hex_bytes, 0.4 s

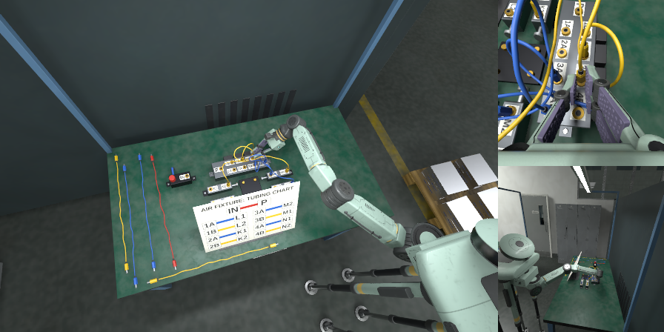R 124 1111 597, -66 70 -26, -37 1 93, 12. Base. Camera 1189, 7 90 43, 100 -8 0

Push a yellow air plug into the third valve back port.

7EC80981B80A7F4804FFF800800800
